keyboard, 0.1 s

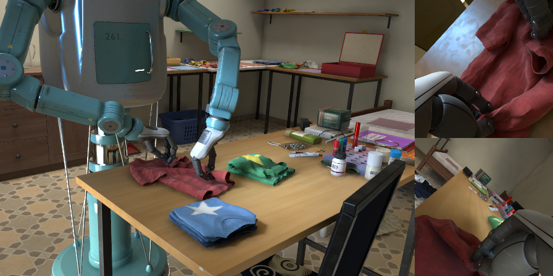R -111 401 1127, 30 94 17, 82 -35 45, 0, tips 14 47 122, 21 53 125, 4 55 125. L 25 410 1046, 28 93 23, 73 -37 58, 0, tips 17 -46 121, 25 -56 125, 5 -53 124. Base. Camera 440, 1 28 96, 100 -4 0

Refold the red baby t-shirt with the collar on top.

R> a2 s3 L> k1
